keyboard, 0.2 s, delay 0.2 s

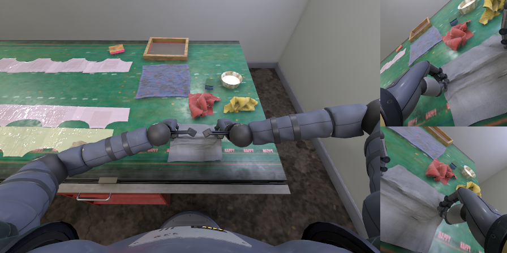R 127 595 365, -9 100 5, 0 -5 100, 0, tips 15 43 122, 25 51 125, 5 54 124, -10 43 56, -22 42 51. L -69 596 363, 7 100 3, 1 3 -100, 0, tips 16 -49 121, 24 -54 124, 5 -51 123, -10 -43 56, -22 -42 51. Base. Head 0 55. Camera 1500, 0 82 57, 100 0 0

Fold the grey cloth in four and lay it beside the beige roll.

R> r2 w1 L> r2
